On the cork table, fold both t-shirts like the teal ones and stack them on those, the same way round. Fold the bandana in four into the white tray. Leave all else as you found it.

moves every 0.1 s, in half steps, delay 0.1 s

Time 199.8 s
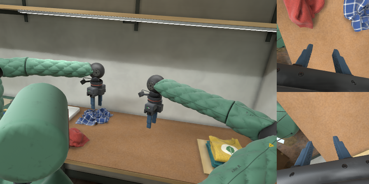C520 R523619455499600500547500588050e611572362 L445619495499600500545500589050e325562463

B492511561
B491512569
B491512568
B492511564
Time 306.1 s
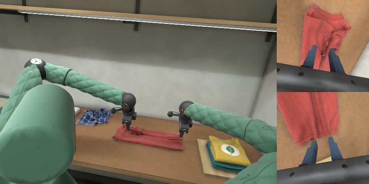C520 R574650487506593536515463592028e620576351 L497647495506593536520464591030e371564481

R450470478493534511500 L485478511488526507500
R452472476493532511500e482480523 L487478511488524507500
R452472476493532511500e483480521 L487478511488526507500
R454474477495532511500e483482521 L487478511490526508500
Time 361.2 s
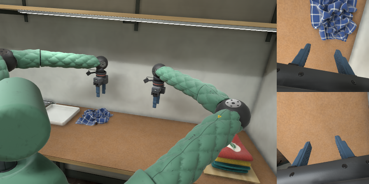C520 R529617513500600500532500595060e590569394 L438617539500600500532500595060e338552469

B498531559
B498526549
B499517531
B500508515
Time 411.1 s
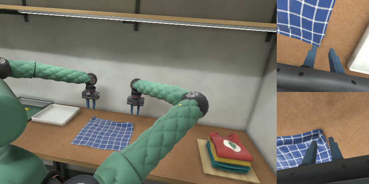C520 R505649535500600500599500485030e564574423 L427648547500600500401500515030e329562469

R497476458500472500500 L486478462500526500500
R500470449500466500500 L482472453500532500500e475496492
R500472449500466500500 L483470451500534500500
R497474450500466500500e517502481 L485472451500534500500
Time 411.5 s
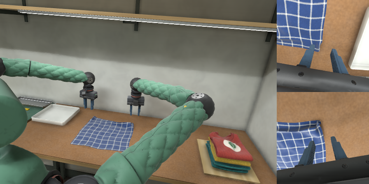C520 R505644527500600500600500504040e569574418 L424644539500600500406500534040e324560467

R499474452500466500500e514500483 L484476455500534500500
R497474452500466500500e517504481 L484476453500534500500
R499474451500468500500e517504481 L482474453500534500500
R499474451498466500500e515502481 L484474453500534500500
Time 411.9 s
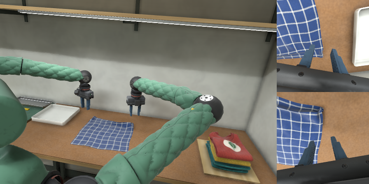C520 R505640517500600501596500529040e574573411 L421639529500600500417500556040e316557463

R499472451498466500500e515504481 L482474453498534500500
R497474452498468500500e514506483 L484474453498532500500
R499472452500468500500e515504481 L484472455500532500500
R497472450500466500500e515504481 L484474453500534500500
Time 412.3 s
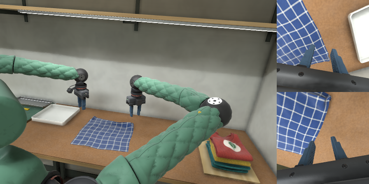C520 R505635507500600500586500551040e579572404 L418634520500600500434500575040e309555460

R499476452500468500500e512506484 L484478455500532500500
R498486473500482500500 L490484473500518500500
hold
hold
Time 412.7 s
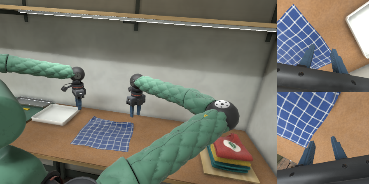C520 R505631499500600501575499566040e582573399 L416630513500600501448499586040e303554457

R498498500498500500500
hold
hold
hold
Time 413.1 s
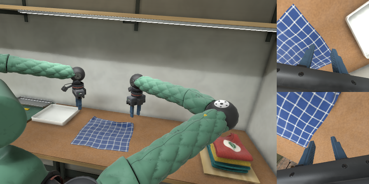C520 R505631499500600500575500566040e582573399 L416631513500600500448500586040e303554457

hold
R498498500 L498500501
R498500501 L497504503
R498502501
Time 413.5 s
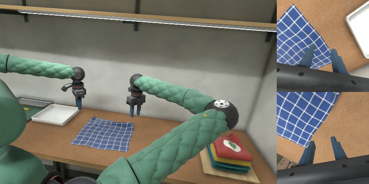C520 R505631499500600500575500566040e582573399 L416631513500600500448500586040e303554457

L498500500
hold
hold
R491506469500484500500 L495506468500516500500
R486516439500470500500 L492516437500530500500e484514500
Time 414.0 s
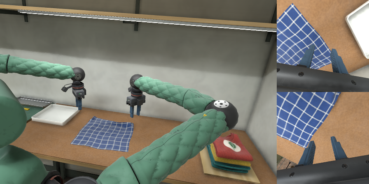C520 R505632500500600500575500566040e582573399 L416632514500600500448500585040e303555458

R483520422500462500500 L492522422500538500500e480516499
R481518422500462500500 L492520420500538500500e482516500
R481520424500462500500 L492522422498538500500e482518500
R482522428500462500500 L491522426498538500500e484518500
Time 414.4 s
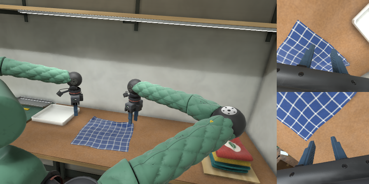C520 R502636486500600500557500582040e587577392 L415636499500600501471499596040e298556456

R482522426500462500500 L493522424500538500500e485518503
R482520426500462500500 L493520424500538500500e485518503
R481520424498462500500 L492520422500538500500e487518503
R482520428498464500500 L491520426498536500500e489518504
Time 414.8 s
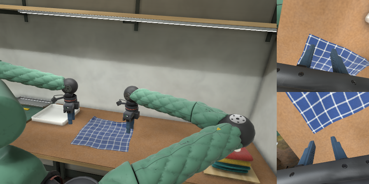C520 R498641470500600501532499595040e592581385 L413641484500600501498499600040e293558455

R488512454500478500500 L493512453498522500500
R495502485
L498498500
L498498500500500500500
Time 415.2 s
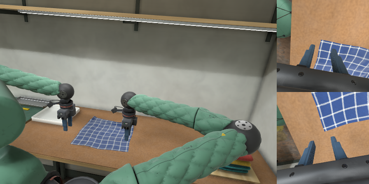C520 R496644461500600501515499599040e594583381 L412644474500600500515500599040e291560454

hold
hold
L499496496
hold
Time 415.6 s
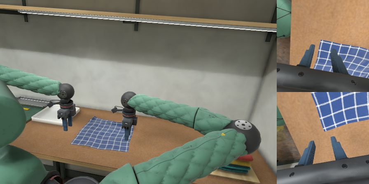C520 R496644461500600501516499599040e594583381 L412644474500600500515500599040e291560454

hold
hold
R501498529500500500460
R504498563e479494544
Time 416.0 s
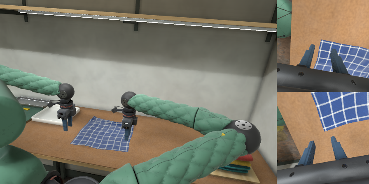C520 R496644461500600501516499599040e594583381 L412644473500600500515500599040e291560454

R504500577e471488555
R506498578e471490553
R507498574500500500500e474494549 L499496498
R507498574e471496553
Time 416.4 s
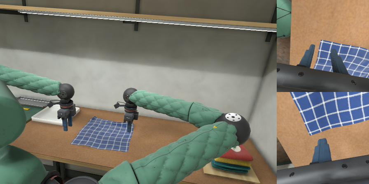C520 R498645478500600500515500599000e590581390 L412644474500600500515500599040e291560454

R505498575e471498553
R505498575e469498554
R505500575e467498554
R507498576
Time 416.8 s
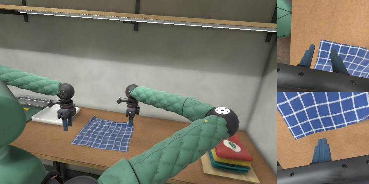C520 R500645494500600499515501599000e585580399 L412644474500600500515500599040e291560454

R505498575
R505498575
R503506575e460504556
R501512572e458506558
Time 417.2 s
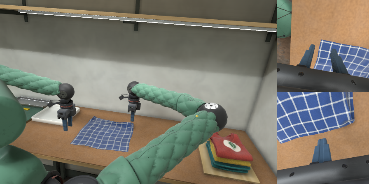C520 R501646511500600499515501599000e578580409 L412644474500600500515500599040e291560454

R500516570e460512554
R500518570e458516558
R500516572e453516559
R501518572e451520560
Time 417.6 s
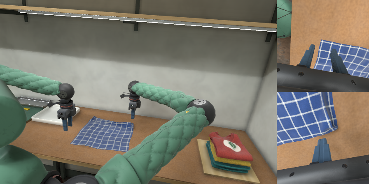C520 R502650527499600499515501599000e571581419 L412644474500600500515500599040e291559454

R500516572e449520558
R499516566
R498508543
R501500515
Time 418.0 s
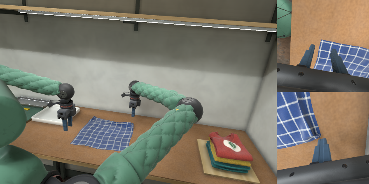C520 R502654541500600499515501599000e562583429 L412644474500600500515500599040e291559454

hold
R499496496
hold
hold
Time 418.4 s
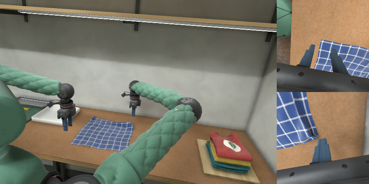C520 R503654542500600500515500599000e561584430 L412644473500600500515500599040e291559454

R486512490
R475524482
R470532479
R472530481
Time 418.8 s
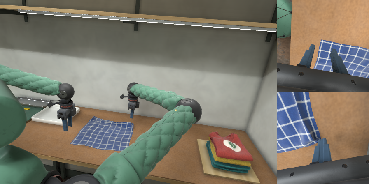C520 R500658540500600500515500599000e562585430 L412644474500600500515500599040e291559454

R478526487e488516516
R489522493e489512514
R495520495
R497518495
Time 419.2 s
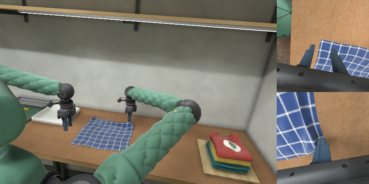C520 R496664538500600500515500599000e562587431 L412644474500600500515500599040e291559454

R499508498
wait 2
R499496498
R499498498
R499502498
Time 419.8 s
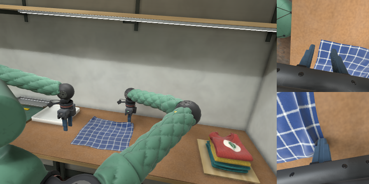C520 R496666538500600500515500599000e562588431 L412644473500600500515500599040e291559454

R498506500
R498508500
R499506498
R499502498
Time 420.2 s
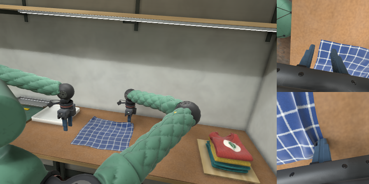C520 R496669538500600500515500599000e562589431 L412644474500600500515500599040e291559454

hold
hold
R501500502
R504498509
R507498512
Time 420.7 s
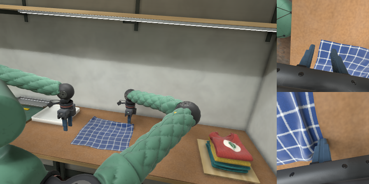C520 R496669538500600500515500599000e562589431 L412644473500600500515500599040e291559454

R507500512
R507498512
R507498512
R505500512
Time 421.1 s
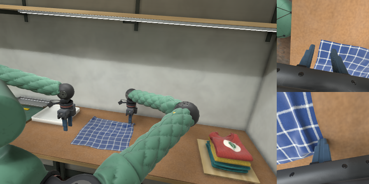C520 R498669541500600500515500599000e560590433 L412644473500600500515500599040e291559454

R505498512e482506516
R507498514
R507500512
R503498507
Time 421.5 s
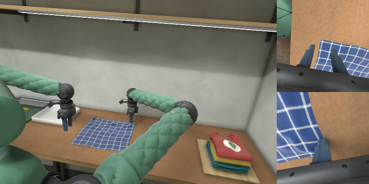C520 R499669544500600500515500599000e559590434 L412644473500600500515500599040e291560454

hold
hold
hold
R500490498 L505498524
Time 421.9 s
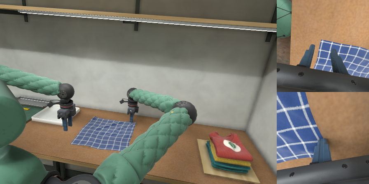C520 R500669545500600500515500599000e559590434 L412644473500600500515500599040e291560454

R500480498 L509500549
R502474499 L512502562e526518522
R500474498 L512502560e528514521
R500472498 L513500559e529516523
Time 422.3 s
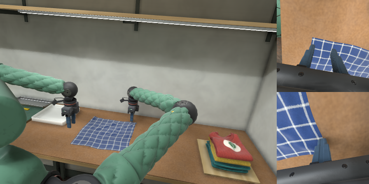C520 R500666545500600500515500599000e559589434 L414645484500600500515500599040e293561456

R500474498 L510500554e526518522
R500482498 L504500534
hold
hold
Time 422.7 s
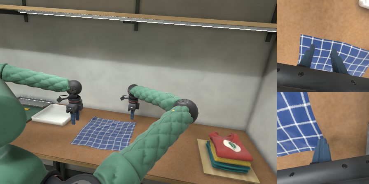C520 R501662545500600500515500599000e559587433 L416645493500600500515500599040e297563459

L499496498
R499494498500500500540 L501498504
R501490494 L508502535
R504486493 L515506565e537524527
